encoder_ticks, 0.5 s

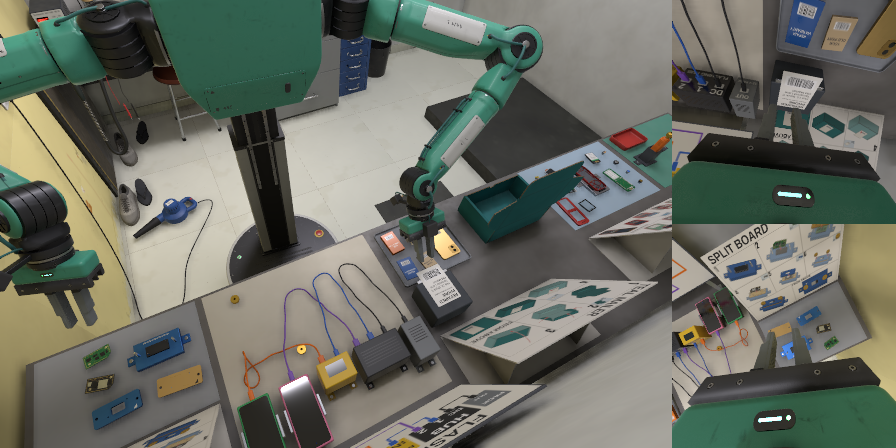R joints 81 81 -88 125 59 -69 62, 533 -425 1205, 48 -10 -87, -22 -98 -1, 23. L joints 76 59 -119 116 26 -54 93, 530 316 989, 51 4 -86, -9 100 0, 22. Torso joints 875. Base. Camera 892 -94 1816, -53 22 -82, 35 94 2
2968,2975,1044,3469,2717,1262,2756,23,2914,2719,699,3364,2341,1438,3107,22,875,0,0,2048

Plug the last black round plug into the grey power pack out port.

2968,2973,1043,3467,2717,1262,2756,23,2933,2804,693,3419,2345,1446,3064,22,875,0,0,2048
